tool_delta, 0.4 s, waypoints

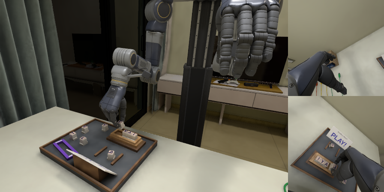R -85 302 534, 12 97 21, -50 24 -83, 6, tips 15 31 124, 16 58 125, 6 45 63, -10 43 56, -22 42 51. L 145 41 297, 0 100 0, 31 0 95, 96, tips 15 12 123, 21 -106 124, 4 -106 125, -13 -107 122, -28 -104 102. Base. Camera 395, 1 34 94, 100 -2 0

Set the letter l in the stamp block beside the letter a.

R501506519501500501494t501513496i502486495m500499501r500499500l500500500 L500500500500500500500 B500500500
